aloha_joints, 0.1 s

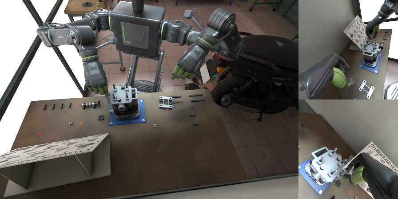R joints 98 25 -72 96 77 -80 36, 509 -10 1011, 1 -1 -100, 82 58 0, 0, tips 14 35 125, 16 57 126, 7 45 70, -10 41 62, -21 40 56. L joints 96 71 -52 109 105 -91 29, 404 272 1090, -8 -24 -97, -94 34 -1, 17, tips 15 -24 125, 15 -69 125, 6 -43 75, -10 -40 66, -21 -39 60. Torso joints 297. Base. Camera 822 247 1498, -54 -10 -83, -24 97 3
[1.679, 1.233, -0.905, 1.898, 1.828, -1.580, 0.511, 0.18, 0.015, -0.024, 0.125, 0.015, -0.069, 0.125, 0.006, -0.043, 0.075, -0.010, -0.040, 0.066, -0.021, -0.039, 0.060, 1.711, 0.442, -1.260, 1.669, 1.350, -1.402, 0.620, 0.00, 0.014, 0.035, 0.125, 0.016, 0.057, 0.126, 0.007, 0.045, 0.070, -0.010, 0.041, 0.062, -0.021, 0.040, 0.056, 0.297, 0.000, 0.000, 0.000]

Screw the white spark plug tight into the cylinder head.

[1.679, 1.232, -0.906, 1.898, 1.827, -1.580, 0.511, 0.18, 0.014, -0.025, 0.124, 0.015, -0.069, 0.125, 0.006, -0.043, 0.075, -0.010, -0.040, 0.066, -0.022, -0.039, 0.059, 1.712, 0.440, -1.259, 1.670, 1.350, -1.401, 0.622, 0.05, 0.013, 0.032, 0.125, 0.017, 0.061, 0.126, 0.007, 0.045, 0.069, -0.010, 0.041, 0.062, -0.021, 0.041, 0.055, 0.297, 0.000, 0.000, 0.000]
